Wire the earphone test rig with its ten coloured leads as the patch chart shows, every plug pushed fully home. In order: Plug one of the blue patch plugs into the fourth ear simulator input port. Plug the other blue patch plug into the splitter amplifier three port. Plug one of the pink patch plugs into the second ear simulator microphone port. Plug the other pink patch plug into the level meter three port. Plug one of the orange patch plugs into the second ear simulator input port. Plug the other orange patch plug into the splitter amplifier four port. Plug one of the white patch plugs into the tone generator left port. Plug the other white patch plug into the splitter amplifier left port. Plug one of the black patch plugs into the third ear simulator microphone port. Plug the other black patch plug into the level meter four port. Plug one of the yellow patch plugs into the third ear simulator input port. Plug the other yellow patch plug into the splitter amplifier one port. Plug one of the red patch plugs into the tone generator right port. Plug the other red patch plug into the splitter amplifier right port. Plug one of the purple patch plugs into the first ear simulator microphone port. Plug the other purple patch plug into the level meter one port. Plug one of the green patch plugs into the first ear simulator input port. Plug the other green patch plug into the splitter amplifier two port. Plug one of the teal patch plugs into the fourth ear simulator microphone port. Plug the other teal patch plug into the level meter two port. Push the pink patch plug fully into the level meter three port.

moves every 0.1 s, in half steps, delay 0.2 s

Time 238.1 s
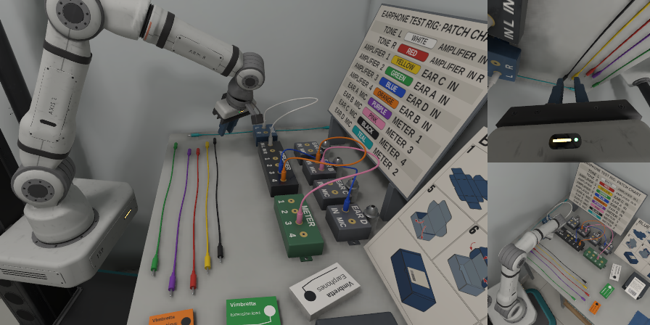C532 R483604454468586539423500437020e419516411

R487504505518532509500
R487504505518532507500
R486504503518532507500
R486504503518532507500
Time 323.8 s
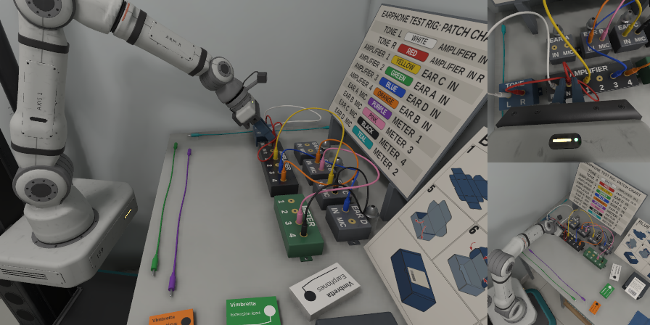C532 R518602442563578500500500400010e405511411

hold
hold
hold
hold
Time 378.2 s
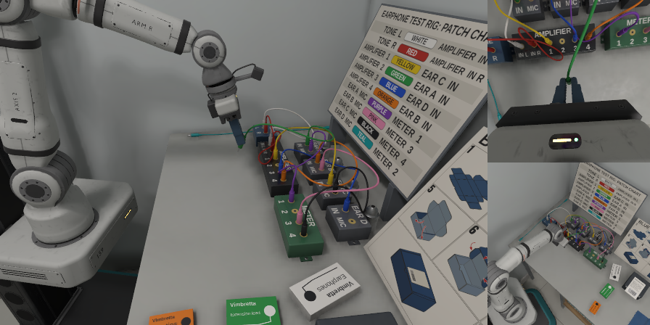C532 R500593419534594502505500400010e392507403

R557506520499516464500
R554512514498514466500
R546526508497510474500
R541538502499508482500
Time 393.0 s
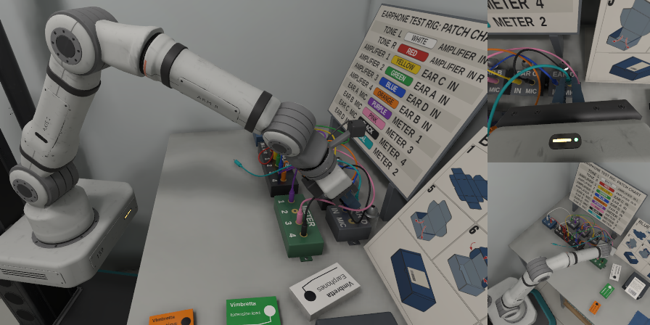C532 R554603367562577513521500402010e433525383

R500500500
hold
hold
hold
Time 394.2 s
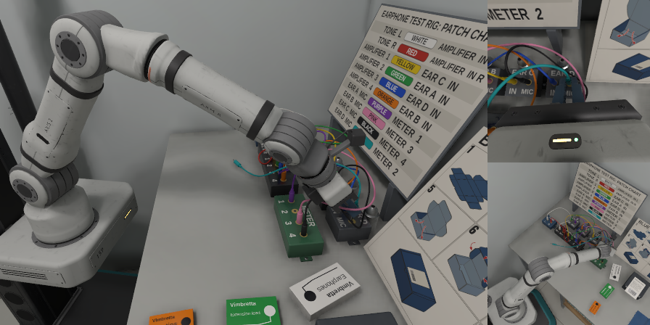C532 R554607367562577513521500402010e434526383

hold
hold
hold
R498510500
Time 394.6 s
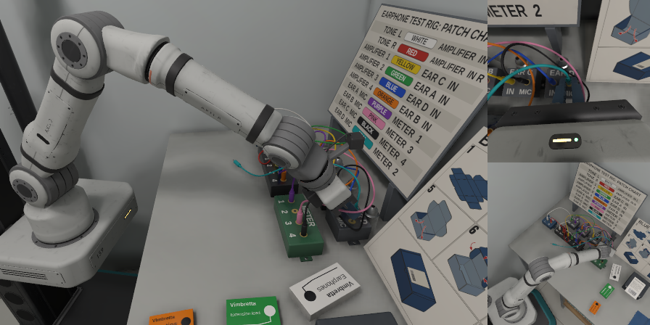C532 R555608367563577513521500402010e434527382

R498518500
R498522500
R498524500
R498530500
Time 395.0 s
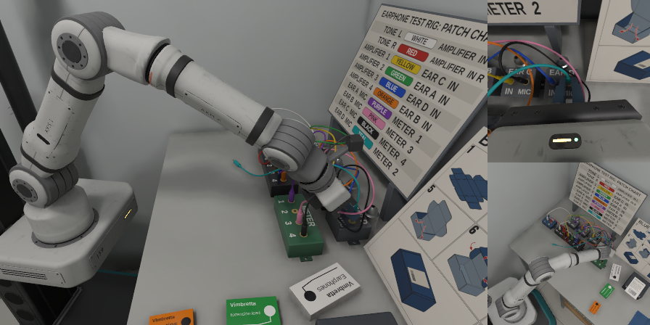C532 R554609367563576513521500402010e435527382

R498534500
hold
R498526502
hold
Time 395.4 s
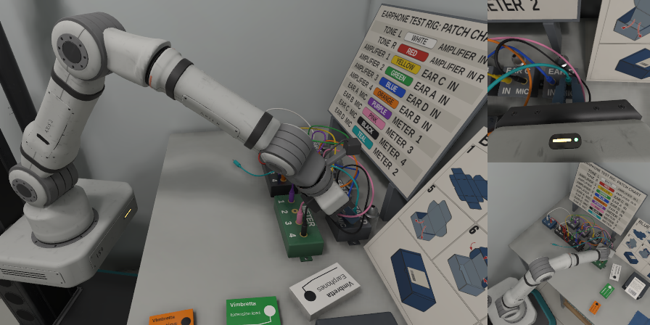C532 R554610367564576513521499402010e435527382

hold
R498514502
R498504502
R498502502
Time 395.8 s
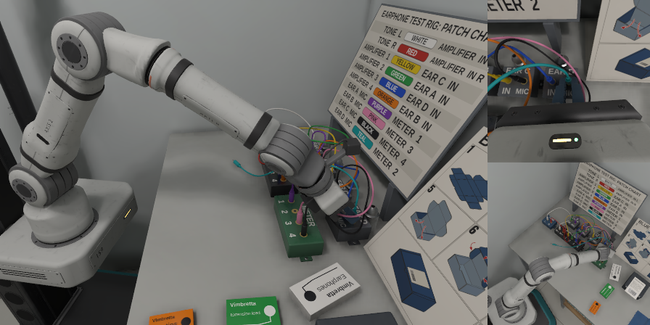C532 R554610366564576513520499402010e435527382

R498502502500500502510
hold
hold
hold
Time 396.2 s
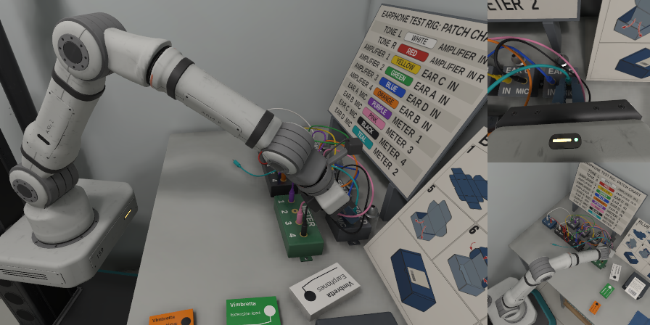C532 R554610366563577513520500402010e435527382

hold
hold
R485480497
R468460494500500502500
R449446489499508506500
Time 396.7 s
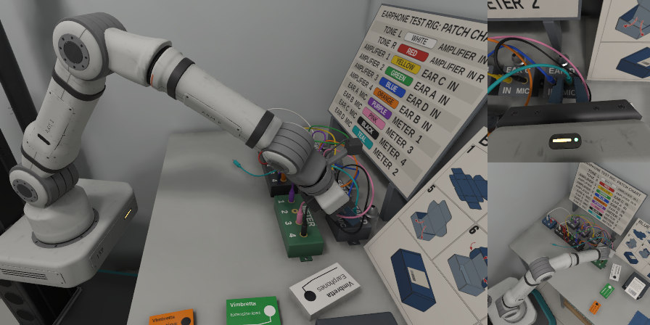C532 R554610367562577513521500402020e435527382

R436444486496516513500
R424438486497522519500
R417434483498526523500
R413436484499528525500
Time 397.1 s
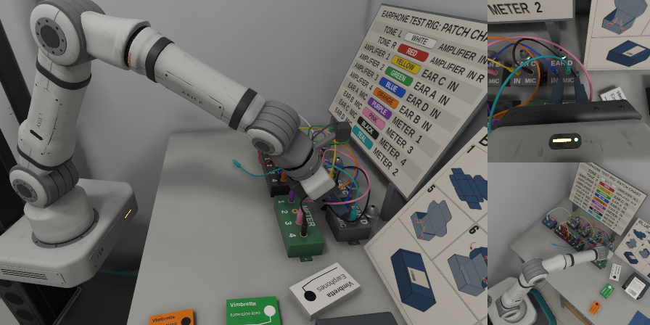C532 R542599364558581507513500401020e422518385

R410438488501528524500
R409442501501530526500
R405448516501530526500
R404456532503530526500
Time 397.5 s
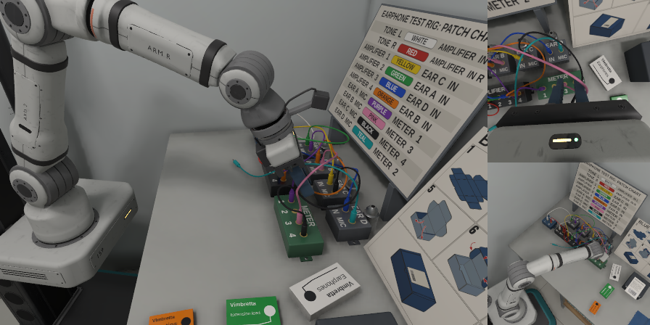C532 R524586362544590497493501400020e409512390

R398458544504530524500
R394454551504530524500
R406476561505528526500
R416492563507528527500
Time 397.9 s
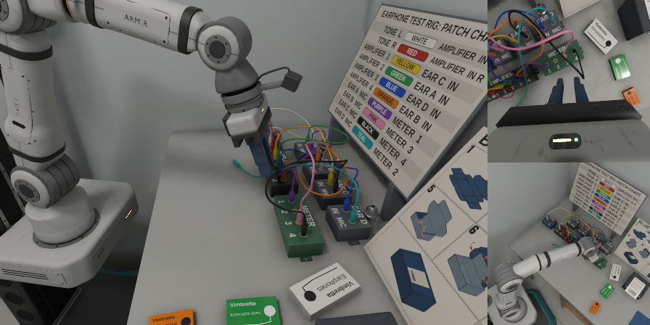C532 R507579368529596494474501403020e400509394

R417488567511528524500
R432496570512528522500
R453508572515530524500
R478520577517530523500
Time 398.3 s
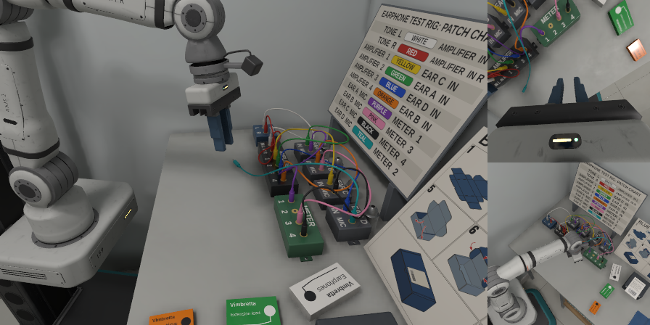C532 R485574383509600495452500412020e388506398

R501530581516528521500
R524542583518528519500
R540550582519528517500
R550556580519528517500
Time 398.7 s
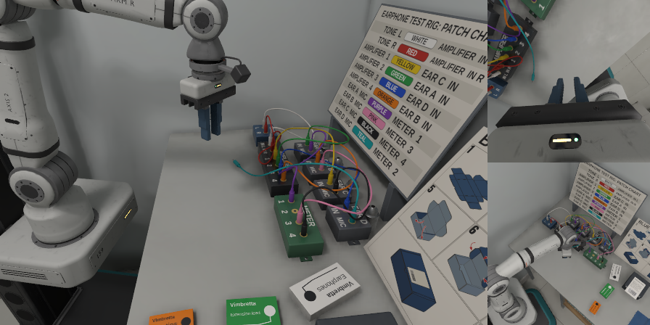C532 R482579399493600506434500425020e395508399

R554556579519528515500
R553554577519526513500
R550550572518524511500
R539542558516520509500
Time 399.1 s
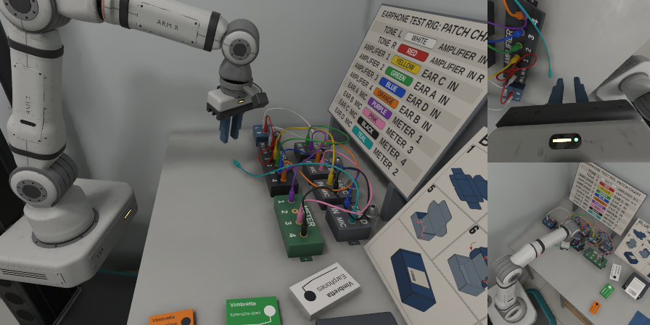C532 R491589414485597519421500438020e408511400

R528528540511514506500
R514514522506508501500
R505506507504502499500
hold
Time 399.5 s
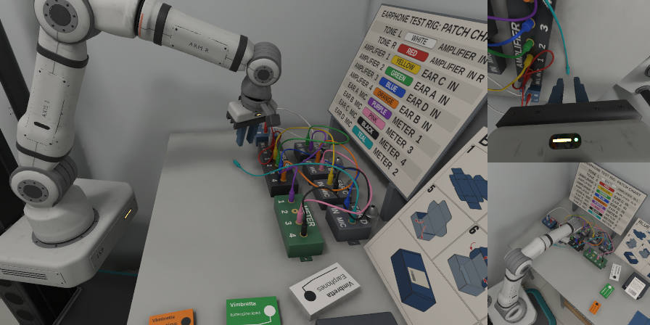C532 R499598427481593532413499451020e421516402

hold
hold
R500498500
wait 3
R496508503505504503504
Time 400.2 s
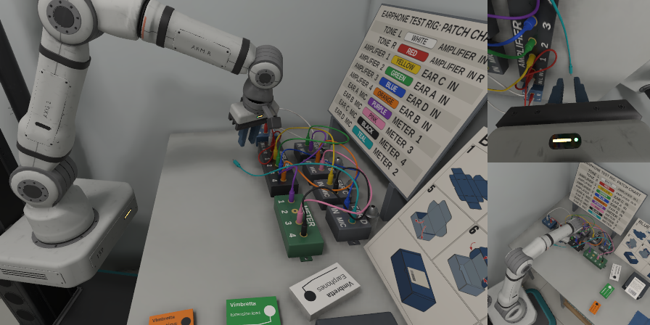C532 R499599427482593533413500451020e421517402

R493516503511510506500
R491526504518514509500
R487532507522516510500
R486540511526518509500
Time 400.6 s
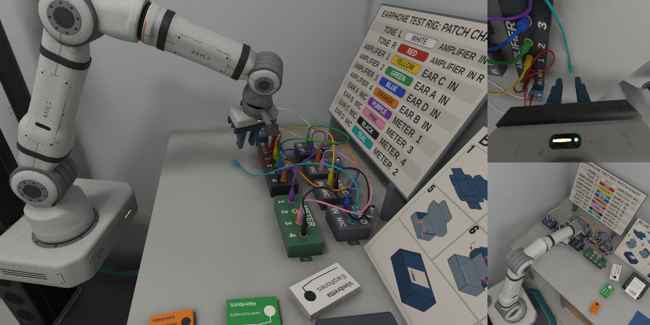C532 R498602428480589541410500457024e422517401

R484542513526518509500
R484548521522514508500
R484552532515508505500
R486548533507504503500
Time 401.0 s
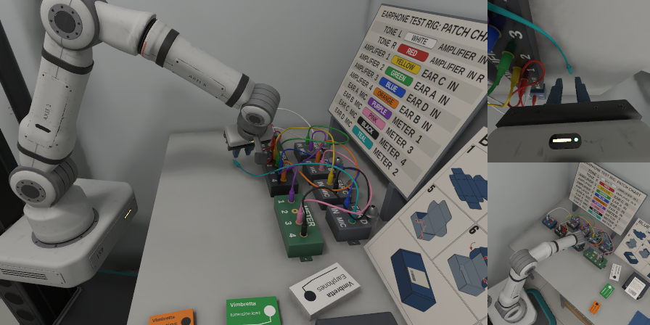C532 R495611431481579558405500468024e425519398

R491540528
R495530519
R496522509
R498512502
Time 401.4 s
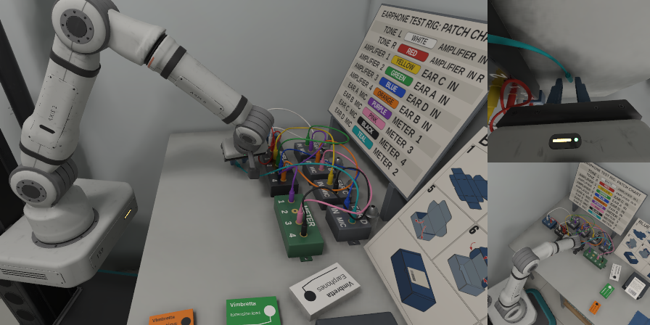C532 R493619437480577561405500470024e427520400

hold
R498506502500500500476
hold
hold
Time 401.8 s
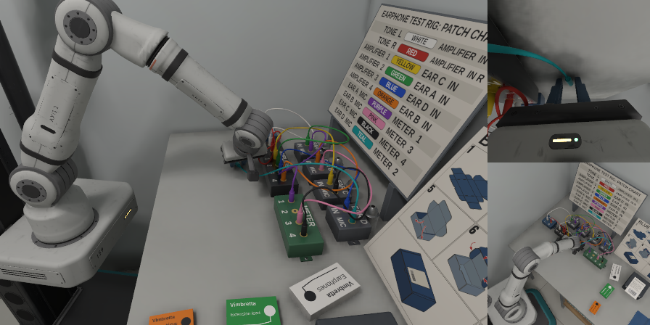C532 R492621437481577561405500470024e428521400

hold
hold
hold
hold
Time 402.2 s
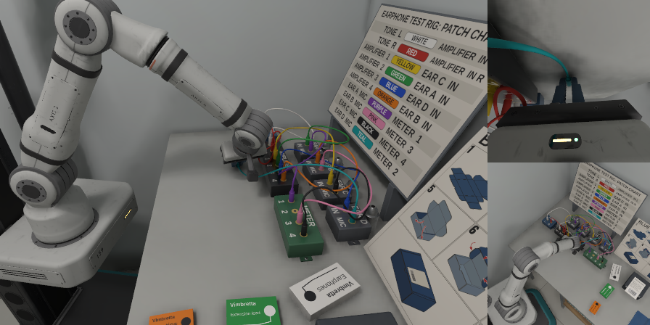C532 R492621437480577561405499470010e428521400

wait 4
R506484497495496497500
R506462491491492496500
R503444483484484493500
R500444480478478492500
R497452472474474491500
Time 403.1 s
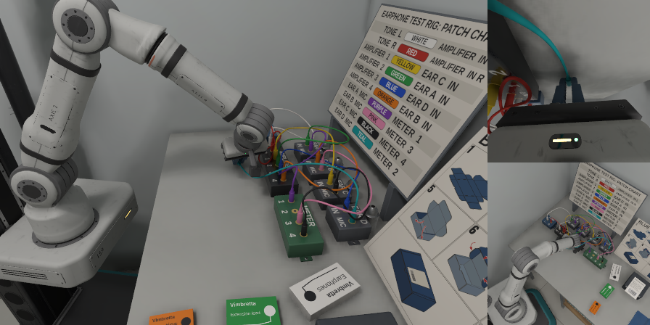C532 R493616436480580557406500466010e425519401

R491460461473472487500
R483466454475474486500
R480472449477474484500
R478476447477474484500
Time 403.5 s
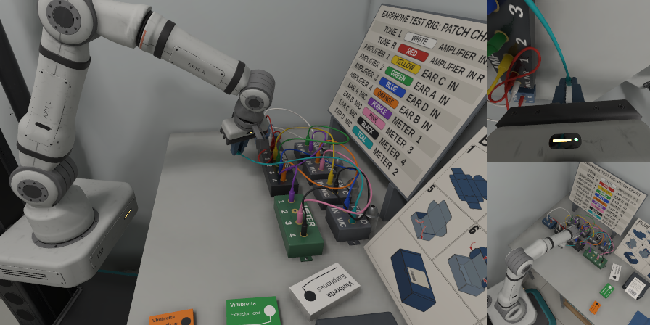C532 R492606429478590537414500448010e418515402

R478476447477472484500
R482476446476472482500
R484478446478474480500
R488478449480474479500
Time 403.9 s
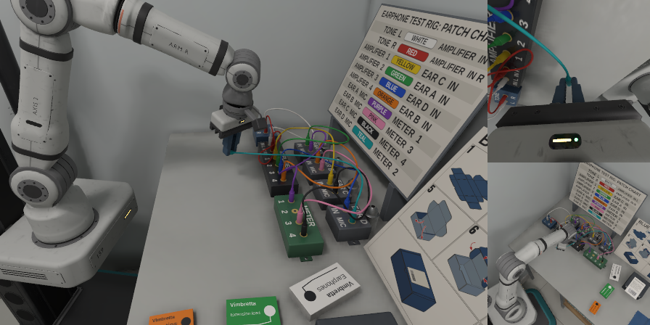C532 R487601418485597517427500432010e407511402

R495480450482474479500
R501484451482474479500
R508486454483474477500
R514488457485472476500
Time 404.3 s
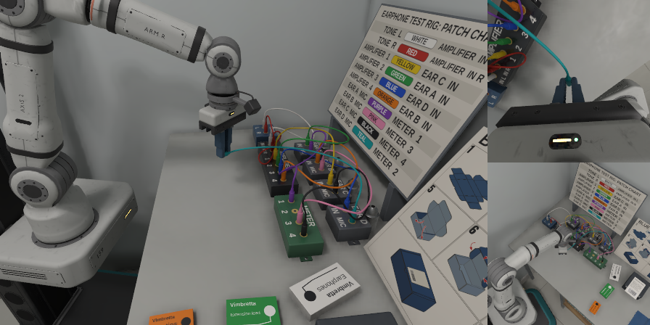C532 R486597408497600503440500420010e399508401

R520490456485472476500
R526492456487474474500
R531494460489474474500
R537494460491474473500
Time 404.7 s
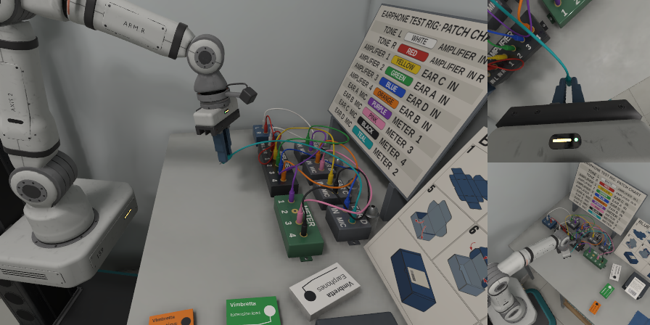C532 R488594398515599493457500410010e391507400

R543496459491474471500
R548498461492474471500
R550500464495474472500
R550500464497472472500
